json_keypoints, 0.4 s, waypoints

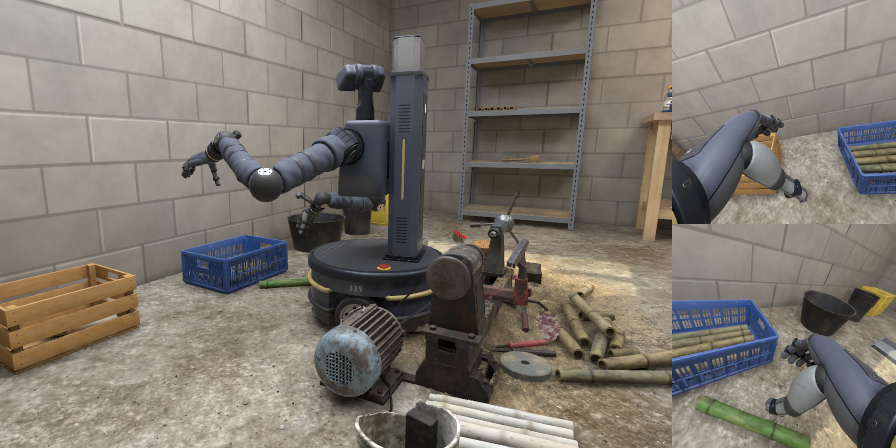R 437 -229 284, 42 8 -90, 49 -86 15, 68, tips 15 5 125, 21 88 126, 4 88 125, -12 89 122, -27 90 109. L 579 277 559, 32 -41 -85, -95 -10 -31, 96, tips 15 11 123, 21 -105 125, 4 -105 125, -13 -106 122, -28 -102 103. Base. Camera -416 1545 679, 35 -92 -19, -94 -35 0
{"right": {"points": [386.3, -238.8, 392.0, 415.9, -191.5, 277.0, 458.6, -266.8, 290.4], "thumb": [14.6, 5.4, 124.5], "index": [21.4, 88.0, 125.6], "middle": [3.9, 88.0, 125.4], "ring": [-12.3, 89.1, 121.7], "little": [-27.4, 90.5, 108.8]}, "left": {"points": [539.7, 325.8, 661.5, 523.7, 271.1, 541.0, 633.3, 282.2, 577.2], "thumb": [15.4, 11.1, 123.4], "index": [21.1, -104.8, 124.5], "middle": [4.0, -105.0, 125.5], "ring": [-12.6, -105.6, 121.6], "little": [-27.8, -102.3, 103.4]}, "base": [0.0, 0.0, 0.000]}

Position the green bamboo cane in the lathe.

{"right": {"points": [387.6, -235.9, 375.9, 412.5, -180.2, 259.5, 464.6, -272.2, 275.8], "thumb": [14.6, -4.6, 124.5], "index": [21.4, 98.0, 125.6], "middle": [3.9, 99.1, 125.4], "ring": [-12.3, 99.1, 121.7], "little": [-27.4, 98.5, 104.8]}, "left": {"points": [539.8, 325.6, 661.6, 523.7, 271.1, 541.0, 633.4, 282.1, 577.2], "thumb": [15.3, 11.3, 123.9], "index": [21.1, -104.9, 124.8], "middle": [4.0, -104.5, 125.3], "ring": [-12.6, -105.9, 121.5], "little": [-28.1, -103.9, 103.1]}}
